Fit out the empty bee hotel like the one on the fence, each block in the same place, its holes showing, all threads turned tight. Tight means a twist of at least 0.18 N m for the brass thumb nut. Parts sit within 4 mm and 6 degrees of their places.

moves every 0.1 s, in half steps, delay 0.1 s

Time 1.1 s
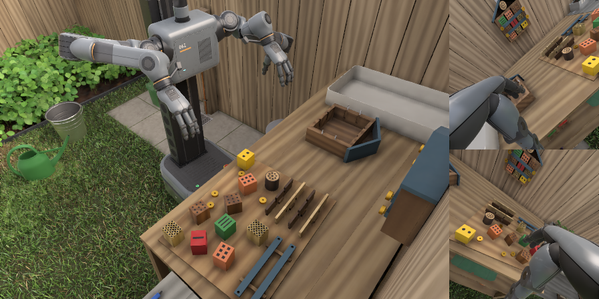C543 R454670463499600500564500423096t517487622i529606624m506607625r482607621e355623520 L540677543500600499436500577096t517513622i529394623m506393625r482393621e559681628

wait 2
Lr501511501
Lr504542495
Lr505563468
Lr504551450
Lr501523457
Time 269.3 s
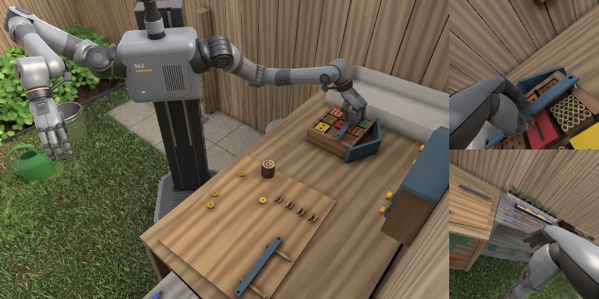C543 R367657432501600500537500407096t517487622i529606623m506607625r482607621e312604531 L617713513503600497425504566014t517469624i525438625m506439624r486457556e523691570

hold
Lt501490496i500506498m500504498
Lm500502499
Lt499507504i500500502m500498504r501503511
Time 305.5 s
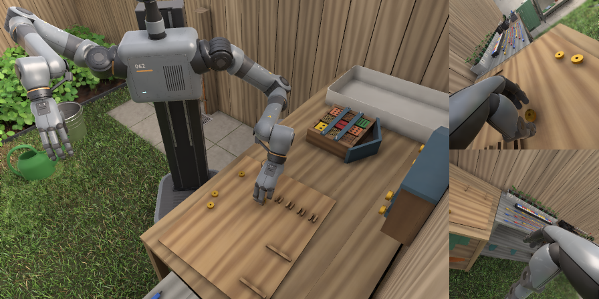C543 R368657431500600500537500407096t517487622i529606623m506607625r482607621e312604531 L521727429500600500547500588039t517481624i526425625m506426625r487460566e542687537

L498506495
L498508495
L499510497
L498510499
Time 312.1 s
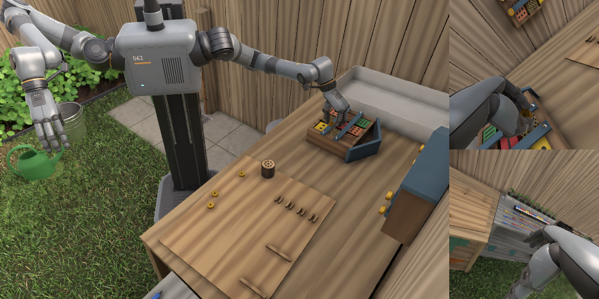C543 R368650432500600500537500407096t517487622i529606623m506607625r482607621e312596531 L598704505500600499427500568016t517471623i525440624m506437624r486457556e518676582

L564500585502464501500
L564500585500464500500
L563500587501464498500
L562500584501464498500
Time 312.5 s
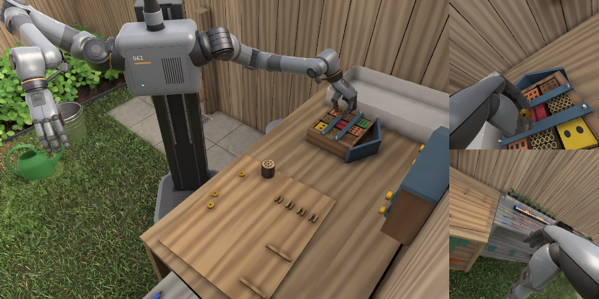C543 R368650432500600500537500407096t517487622i529606623m506607625r482607621e312596531 L611704524500600499411500546016t517471623i525440624m506437624r486457556e517675583

L561504582501466498500
L554508574501468498500
L539518554502474501500
L524524533500482500500
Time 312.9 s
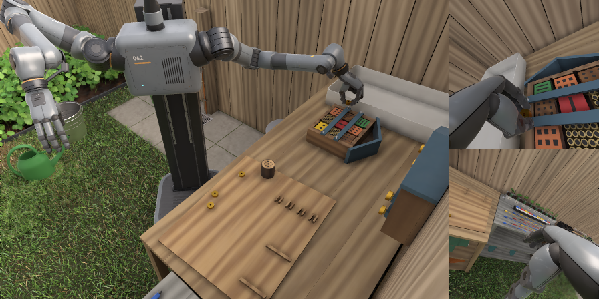C543 R368650432500600500537500407096t517487622i529606623m506607625r482607621e312596531 L622706540499600500403499524016t517471623i525440624m506437624r486457556e518675582

L513518514501490498500
hold
L498500499
R500500500
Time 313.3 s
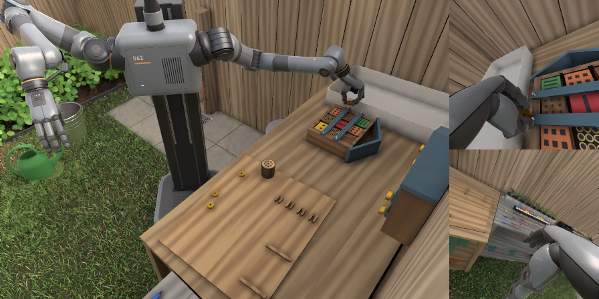C543 R368650431500600500537500407096t517487622i529606623m506607625r482607621e312596531 L623709541500600500402500520016t517471623i525440624m506437624r486457556e518676582

hold
L499502497
L498506495
L497508496
L498508499
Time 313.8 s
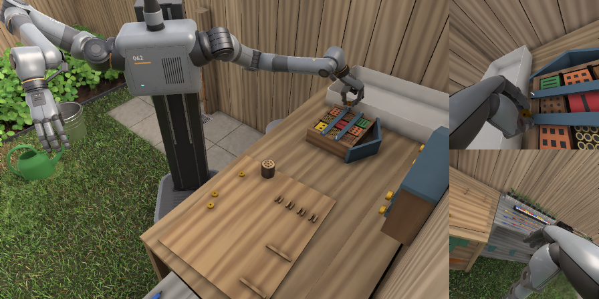C543 R368650431500600500537500407096t517487622i529606623m506607625r482607621e312596531 L623710541500600500402500520016t517471623i525440624m506437624r486457556e518677581

L500510500
L500510500
L500510500
L500500500
